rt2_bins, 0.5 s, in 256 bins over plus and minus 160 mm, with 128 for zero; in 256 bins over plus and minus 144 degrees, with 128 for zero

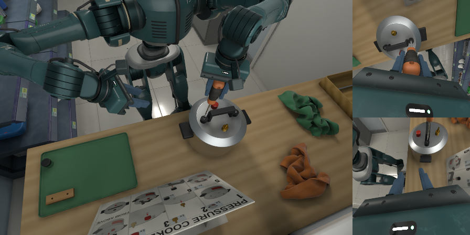R 366 -249 1128, -2 70 -71, 100 1 -1, 39. L 459 -50 1140, 0 0 -100, -68 -73 0, 33. Base. Camera 677 -347 1552, -41 31 -86, 51 86 7

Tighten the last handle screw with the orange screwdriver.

0 128 128 128 128 128 128 164 128 128 134 128 128 127 254 128 128 128
